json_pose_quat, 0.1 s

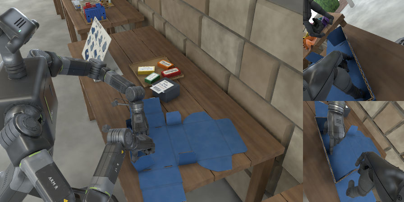R 392 -143 99, 1 1 -100, 80 60 2, 29, tips 15 16 107, 16 77 108, 6 44 74, -10 40 66, -22 39 60. L 397 37 12, 0 1 -100, 6 100 1, 72, tips 15 12 122, 15 -107 123, 6 -44 74, -10 -40 66, -21 -39 60. Base. Camera 322 -920 973, 13 78 -61, 98 -20 -6
{"right": {"position": [0.392, -0.143, 0.099], "rotation": [0.004, 0.446, 0.895, 0.007], "gripper": 0.029, "thumb": [0.015, 0.016, 0.107], "index": [0.016, 0.077, 0.108], "middle": [0.006, 0.044, 0.074], "ring": [-0.010, 0.040, 0.066], "little": [-0.022, 0.039, 0.060]}, "left": {"position": [0.397, 0.037, 0.012], "rotation": [0.002, 0.032, 0.999, 0.004], "gripper": 0.072, "thumb": [0.015, 0.012, 0.122], "index": [0.015, -0.107, 0.123], "middle": [0.006, -0.044, 0.074], "ring": [-0.010, -0.040, 0.066], "little": [-0.021, -0.039, 0.060]}, "base": [0.000, 0.000, 0.000]}

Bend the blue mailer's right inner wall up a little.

{"right": {"position": [0.411, -0.176, 0.101], "rotation": [0.004, 0.371, 0.928, 0.016], "thumb": [0.016, 0.016, 0.107], "index": [0.016, 0.078, 0.108], "ring": [-0.010, 0.040, 0.067], "little": [-0.021, 0.039, 0.060]}, "left": {"position": [0.395, 0.037, 0.004], "rotation": [-0.001, 0.031, 1.000, 0.001], "gripper": 0.069, "thumb": [0.019, 0.008, 0.123], "index": [0.016, -0.111, 0.121]}}
